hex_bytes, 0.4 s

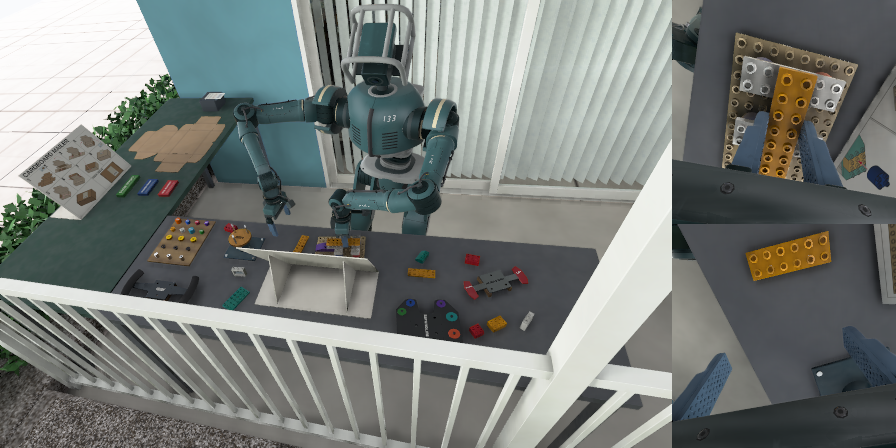R -352 1037 1058, 0 100 0, -33 0 -94, 110. L -101 1072 965, -1 100 1, -10 1 -99, 31. Base. Camera 1129, -9 71 70, 99 13 0

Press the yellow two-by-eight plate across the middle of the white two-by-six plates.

80080080080080080000F7EC7F08297E680381FFFA800800800
